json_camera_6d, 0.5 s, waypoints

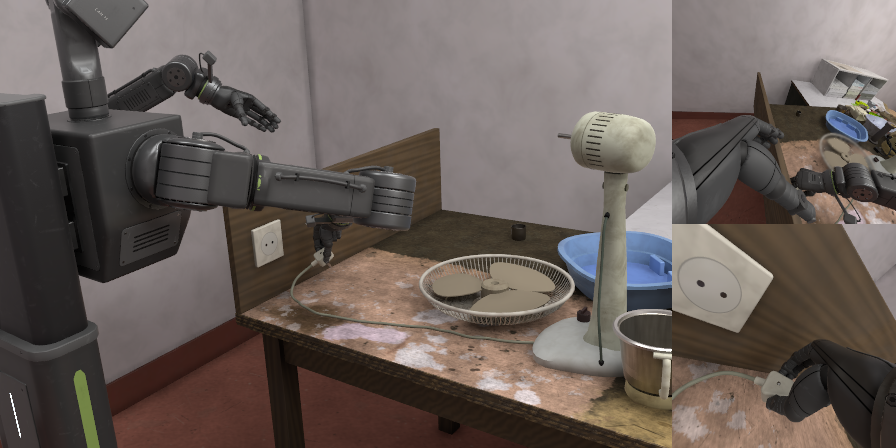R -28 67 1615, -4 90 43, -35 -42 84, 24, tips 13 20 104, 17 57 105, 5 56 105, -8 34 48, -17 32 45. L -163 -221 1579, 60 71 -36, -61 12 -78, 81, tips 13 10 103, 18 -89 104, 3 -89 105, -11 -90 102, -24 -88 86. Camera 646, -7 -95 -31
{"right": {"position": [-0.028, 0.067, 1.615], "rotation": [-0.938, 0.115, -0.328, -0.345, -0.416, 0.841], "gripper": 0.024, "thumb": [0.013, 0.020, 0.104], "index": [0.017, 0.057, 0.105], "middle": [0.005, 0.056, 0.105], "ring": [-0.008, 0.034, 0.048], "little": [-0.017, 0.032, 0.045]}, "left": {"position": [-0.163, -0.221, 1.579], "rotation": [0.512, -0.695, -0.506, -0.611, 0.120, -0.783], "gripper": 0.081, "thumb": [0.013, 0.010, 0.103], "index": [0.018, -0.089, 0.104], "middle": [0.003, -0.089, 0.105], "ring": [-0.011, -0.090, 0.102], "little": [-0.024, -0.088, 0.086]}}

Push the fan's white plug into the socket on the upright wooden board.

{"right": {"position": [-0.029, 0.061, 1.589], "rotation": [-0.824, 0.470, -0.317, -0.560, -0.588, 0.583], "gripper": 0.009, "thumb": [0.018, 0.064, 0.079], "index": [0.017, 0.032, 0.094], "middle": [0.004, 0.033, 0.093], "ring": [-0.008, 0.035, 0.048], "little": [-0.017, 0.032, 0.046]}, "left": {"position": [-0.163, -0.221, 1.578], "rotation": [0.512, -0.694, -0.506, -0.610, 0.121, -0.783], "gripper": 0.081, "thumb": [0.013, 0.010, 0.103], "index": [0.018, -0.089, 0.104], "middle": [0.003, -0.089, 0.105], "ring": [-0.011, -0.090, 0.102], "little": [-0.024, -0.088, 0.086]}}
